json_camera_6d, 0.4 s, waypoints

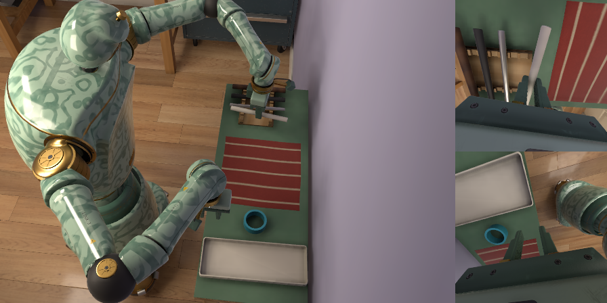R -47 167 1134, 1 50 86, -99 -10 7, 33. L 104 -127 1382, -1 57 82, -27 79 -55, 14. Base. Camera 1133, 0 -57 -82
{"right": {"position": [-0.047, 0.167, 1.134], "rotation": [-0.121, 0.859, -0.498, -0.993, -0.101, 0.066], "gripper": 0.033}, "left": {"position": [0.104, -0.127, 1.382], "rotation": [0.963, 0.224, -0.147, -0.268, 0.791, -0.550], "gripper": 0.014}, "base": [0.000, 0.000, 0.000]}

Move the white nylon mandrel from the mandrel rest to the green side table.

{"right": {"position": [-0.046, 0.168, 1.134], "rotation": [-0.118, 0.859, -0.499, -0.993, -0.100, 0.064], "gripper": 0.033}, "left": {"position": [0.125, -0.064, 1.346], "rotation": [0.687, 0.601, -0.409, -0.726, 0.563, -0.394], "gripper": 0.000}, "base": [0.000, 0.000, 0.000]}
